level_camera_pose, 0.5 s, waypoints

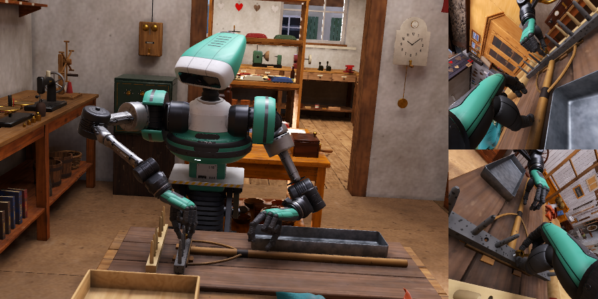R -82 610 1612, 10 97 -22, 98 -14 -13, 5, tips 15 32 124, 16 59 125, 7 44 65, -10 41 58, -22 41 52. L 140 617 1599, -38 81 -44, 79 53 31, 46, tips 15 -16 124, 24 -77 125, 6 -77 125, -10 -40 66, -22 -39 60. Base. Camera 689, 1 21 98, 100 -5 0
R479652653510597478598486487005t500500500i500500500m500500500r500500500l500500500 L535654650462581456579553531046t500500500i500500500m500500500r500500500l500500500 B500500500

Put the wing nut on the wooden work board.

R478644653510597478598487487000t502511497i501491497m500501497r499501499l500501499 L535655650462581456579553531048t501502500i500499500r500500499l500500499
